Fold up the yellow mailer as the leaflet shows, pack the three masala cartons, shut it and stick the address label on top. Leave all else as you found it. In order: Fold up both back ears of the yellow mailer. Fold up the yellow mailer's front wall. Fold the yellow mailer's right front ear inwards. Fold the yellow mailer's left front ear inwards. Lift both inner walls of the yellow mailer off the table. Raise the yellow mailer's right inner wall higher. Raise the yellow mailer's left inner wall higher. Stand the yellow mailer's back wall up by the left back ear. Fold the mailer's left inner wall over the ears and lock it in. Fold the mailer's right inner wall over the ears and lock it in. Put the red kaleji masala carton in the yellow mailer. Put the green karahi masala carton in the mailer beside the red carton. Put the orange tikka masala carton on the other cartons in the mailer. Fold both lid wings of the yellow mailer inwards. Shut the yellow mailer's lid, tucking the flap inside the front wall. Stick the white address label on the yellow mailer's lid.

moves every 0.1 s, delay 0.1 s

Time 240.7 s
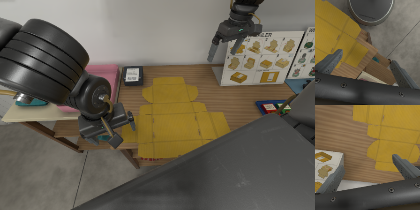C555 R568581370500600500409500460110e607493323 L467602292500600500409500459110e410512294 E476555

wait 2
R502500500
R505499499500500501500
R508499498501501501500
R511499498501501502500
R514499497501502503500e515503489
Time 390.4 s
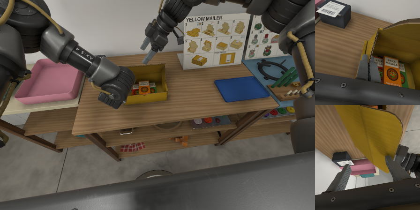C555 R486584373441581501515512402080e582527340 L457615367488552584599498516002e433528323 E492555

R503525492507500500500
R502521498504500500500
R501520502501499499500
R501520504499499499500
R501517504
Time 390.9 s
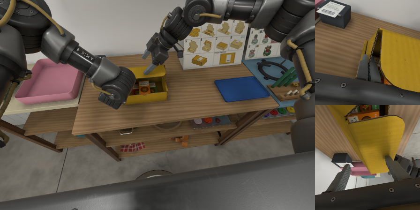C555 R486593371440580506515518403080e584532341 L456615368487552584599499516002e433529323 E492555

R501513504
R502507502
R502501500503501498500
R502496498
R502492496501500499500
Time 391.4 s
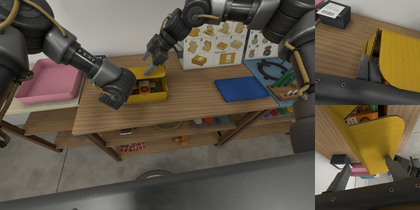C555 R487594371441580505514517403079e585532340 L457615367488552585599499515002e433528323 E492555

R501494497
hold
hold
L500500499500500500518
hold
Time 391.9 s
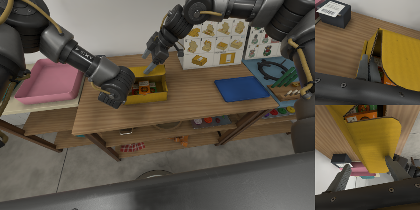C555 R487592370441580505514517403079e585531340 L457615367487553584599498516002e433528322 E492555

L500500500
R501500500
L501502499
L504505493499499500500e518499500
L507509486499498500500e537498499
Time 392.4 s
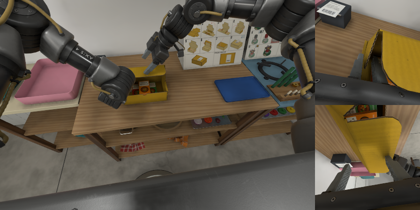C555 R487592370441580505514517403080e585531340 L457615367487553584599498516020e435528323 E492555

L507510481500498500500e546499498
L505510479e546501496
L497502484e524496497
L487494491498500500500e495487497
L474486494494500498500
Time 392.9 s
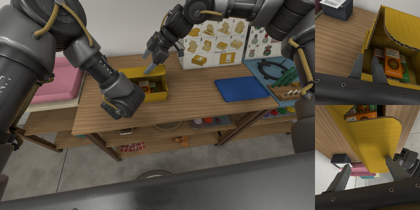C555 R487591370441580505514517403080e585531340 L458618358486554583598497518020e449525321 E492555

L467483494490501497500e416471492
L472488501486502494500e390482485
L483497510483503491500e389498478
L490502517481504489500e401516475
L493505522478506487500e420525475
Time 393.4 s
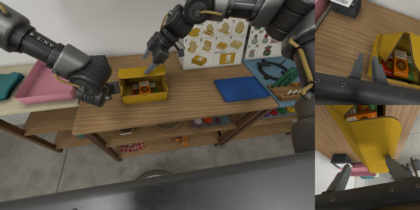C555 R487591370441581505515517403080e585531340 L446613359493571570598492517020e403520314 E492555

L493507525476506486500
R499501501 L494508527475506485500
L497508528474506486500
L502510529474507489500
L508511530475507492500
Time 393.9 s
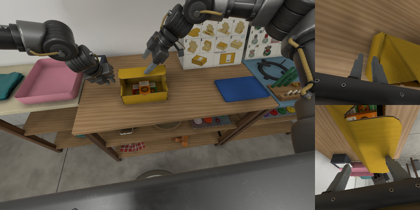C555 R487591370441581505515517403080e585531340 L443617372517593533596477515020e392529311 E492555

L511510525480505495500
L510507518487503497500
L505503509494502499500
L501500503498501500500
hold
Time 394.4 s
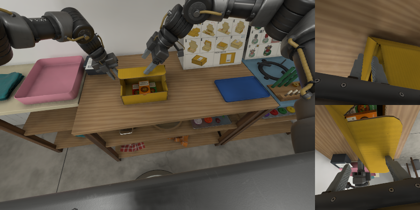C555 R487592370441581505515517403079e585531340 L447621381525597507596474514020e408534319 E492555

hold
R500500500 L500502500
L502507502
L504513503
R500501500 L504516502
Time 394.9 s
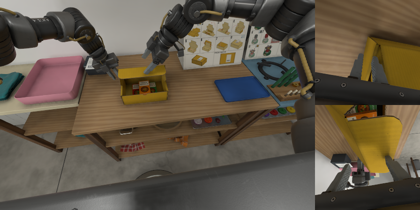C555 R487591370441581505515517403079e585531340 L448624382525597507596474514020e409536320 E492555

L502516501
L500510500
hold
hold
R499509500 L500508500
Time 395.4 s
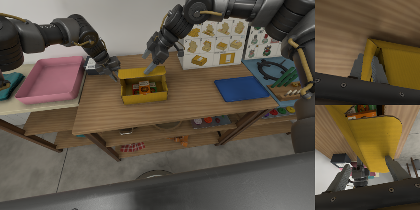C555 R487591370441580506515517403080e585531340 L448626383526596507595473514020e409538321 E492555

R499517499
R499525499499501500500
R499529502497501499500
R498531506494501499500e492514504
R498531509492500499500
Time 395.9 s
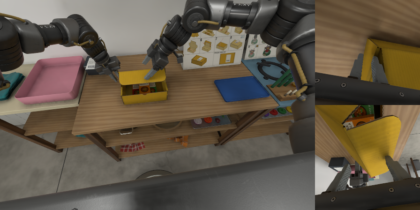C554 R487602369442581502514512402080e583537342 L448626383526596507595473514020e409538321 E492555

R498531509494500499500
R498530506499500499500
R499525504504500500500
R499519503507501501500
R500516502511501502500
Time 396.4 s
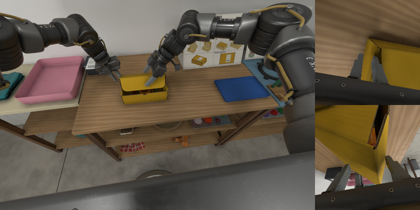C555 R487614371442582499515509402080e582544343 L448626383526596507595473514020e409538321 E492555

R500515499512500502500
R501512494506500501500
R501509489496500499500
R501512488487500498500
R501517490483500497500
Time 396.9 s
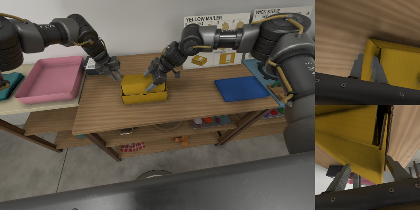C555 R487618368441581506514517402080e584548343 L448626383526596507595473514020e409538321 E492555

R501518494486500498500
R500516498491500499500
R500512499
R500507500498500499500
hold
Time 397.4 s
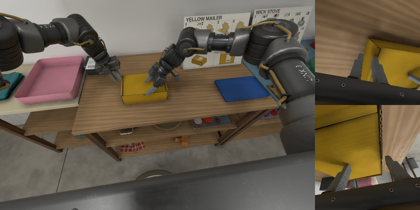C555 R487624366442581494514502401080e581552344 L448626383526596507595473514020e409538321 E492555

hold
R500497500 L497497500500500501510
R501487501e499486500 L493485500
R506478507 L489469500501499500500
R512474514501500500500 L486459499504496498500
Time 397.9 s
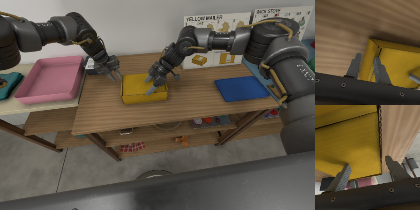C555 R488621365443582492514500401080e582547342 L446622382525596507595474514030e407534318 E492555

R520478523 L484468503511486493500
R525485531502500500500 L485485510518476487500e439505472
R528490536502500500500 L484496515521470483500e436520468
R526490535502500500500 L484497515522469482500e443530468
R523492528502500500500 L484496514523469483500e453536471
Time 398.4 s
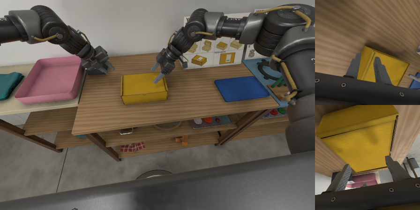C555 R499612380443582495514503401080e586541341 L439612386534585541580451535030e381537305 E492555

R517494520 L484495513524469483500e464536475
R510496511501500500500 L483496512524469483500e473536480
R504499505501500500500 L481496512524469482500
L480496512524469482500
L479497511523469483500
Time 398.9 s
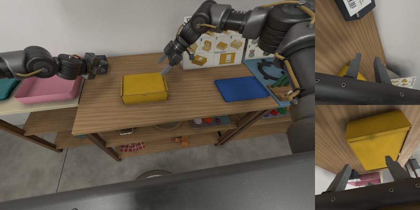C555 R505610387443582496514505401080e586540341 L430609393519550585538417541030e368556296 E492555

L479499509522470484500e509541504
L479503507521472486500e518536510
L476516507516478489500e522532514
L473533508511485492500
L475538508507492496500
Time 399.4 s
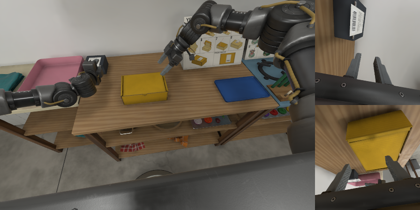C555 R505610387443582497514506401080e586540341 L418612397485519597501402520030e374573299 E492555

L482534505
L490520503
L497510501
L500502500
hold
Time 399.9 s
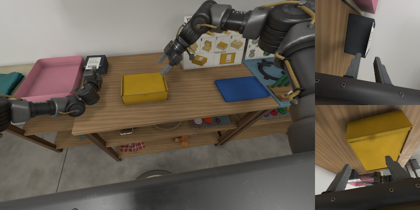C555 R505610387443582497514506401080e586540341 L412624399481515597498401515030e377580299 E492555

hold
R500500499500500500460 L498501507
R500500499500500500460 L497502514
R500500500500500500460 L497503519499501500500
R500500500500500500460 L496503521
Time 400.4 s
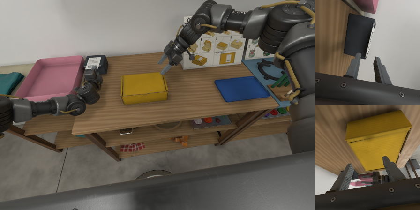C555 R505610387443582497514506401054e586540341 L411624403481515597498401515030e379581300 E492555

R500500500500500500460 L496503519
R500500500500500500468 L497503515
L499501508e505498505
L500500503
hold
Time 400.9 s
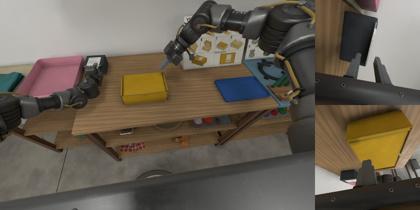C555 R505610387443582496514506401000e586540341 L410626410482516597498401516030e382581302 E492555

hold
L500500499500500500470
hold
L500500500
hold
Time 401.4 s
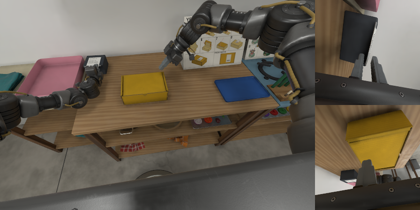C555 R505610387443582496514505401000e586540341 L410626410482516597498401516003e381581302 E492555

hold
hold
L500503499
L501500493
L502496486
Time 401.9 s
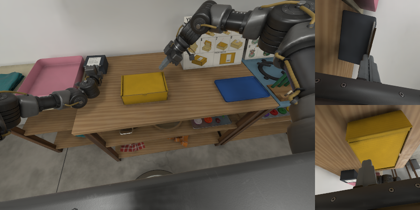C555 R505610387443582496514505401000e586540341 L409625410482515597498401515000e381580302 E492555

L503490476497500500500
L502483473496500500500
L502474474496500500500
L502467477497500500500
L502468482e483479489
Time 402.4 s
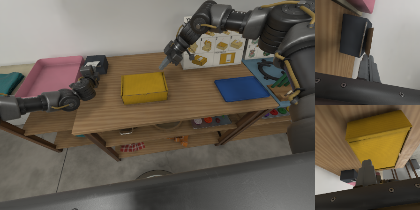C555 R505610387443582496514505401000e586540341 L411615398482521596498402521000e371573296 E492555

L502474487e489482494
L501485493e494491496
hold
hold
hold
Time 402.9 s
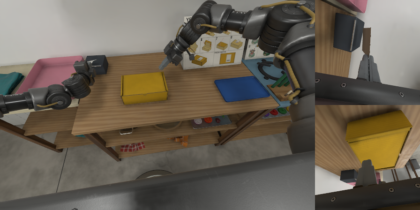C555 R505610387443582496514505401000e586540341 L411608394482521596498402521000e368569294 E492555

hold
Le501494502
Le503483507
Le505476510
Le507473513
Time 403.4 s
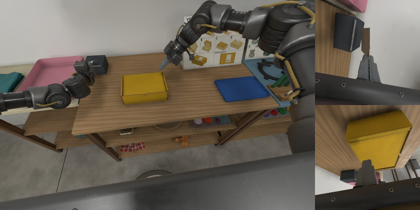C555 R505610387443582496514506401000e586540341 L411608394482521596498402521000e369563296 E492555

Le509472511
Le511471512
Le511472513
R500499500 L503499499e512478510
L511499496e507492507
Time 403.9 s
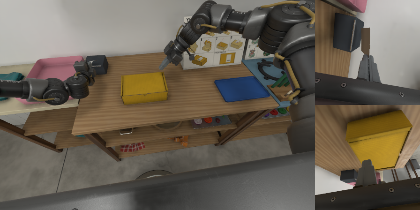C555 R505610387443582496514506401000e586540341 L412608394482521596498402521000e375550302 E492555

L523498490499501499500e506500505
L538498483498502499500e510501509
L551496478498503499500e518499514
L560496475498503499500e524503517
L563495475497503499500e523509516
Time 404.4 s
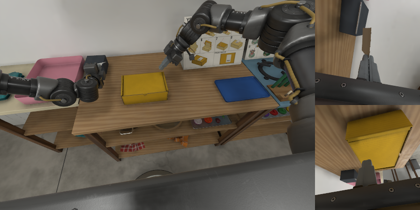C555 R505610387443582496514505401000e586540341 L435606384486524596498403524000e382550308 E492555

L563496474497503499500e525516517
L561496474498504499500e528518517
L561497474498504499500e533520518
L561496477498503499500
L559500482498500500500
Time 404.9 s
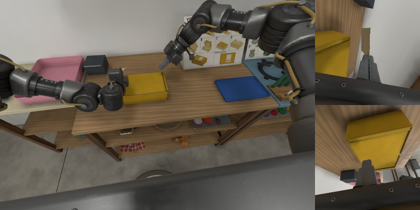C555 R505610387443582496514506401000e586540341 L463604373492528596497404528000e397560316 E492555

R497501499 L555503488499497501500
R488503499 L550506495500495501500
R476506499 L543510498500494502500
R466508499 L529518499e538520503
R460509498 L516523498500498501500e524515500
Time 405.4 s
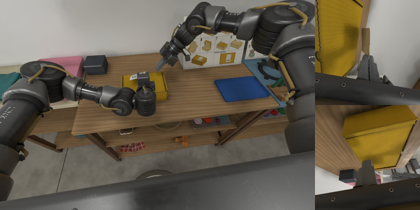C555 R497612387442582496514505401000e579542343 L487609369484529594498404529000e421572322 E492555

R457510497 L506525496
R459510497 L502524494
R468508498500501500500 L501520494
R478505499 L501514495500500500500
R489502500 L501507497
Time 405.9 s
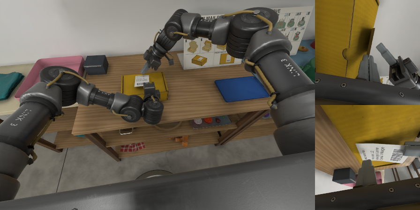C555 R479617386443582496513505401000e564546344 L489620367484529594498404529000e427575322 E492555

hold
L500501499
hold
R500500499
R500503499
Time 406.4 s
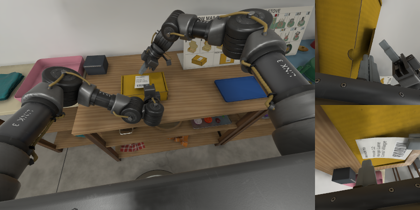C555 R478617386443582497513505401000e563546344 L489621367484529594498404529000e427576322 E492555

R500508500
R500513500
R500515500
R500515500
R500512500
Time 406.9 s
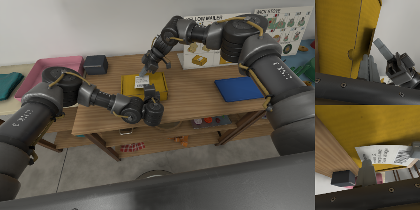C555 R478623386443582496513505401000e562550344 L489621367484529594498404529000e427576322 E492555

R500508500
hold
hold
L500500500500500500510
hold
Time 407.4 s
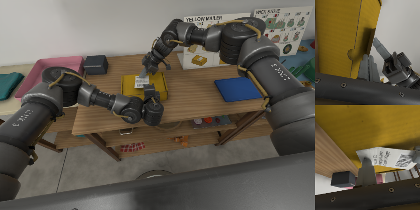C555 R478624386442581497513505401000e562551344 L489621367484529594498404529000e427576322 E492555

hold
hold
L500499497500501499500
L500497490500505498500
L497494482500509497500
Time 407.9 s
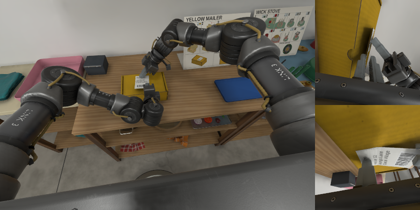C555 R478623386442581496513505401000e562551344 L489620366487529595497404529010e426574322 E492555

L490491478500511497500
L477491482500511497500e475463501
L461492489500508497500e462463497
Re499502501 L450493495500506498500e456463492
L446493498500505499500e461459491
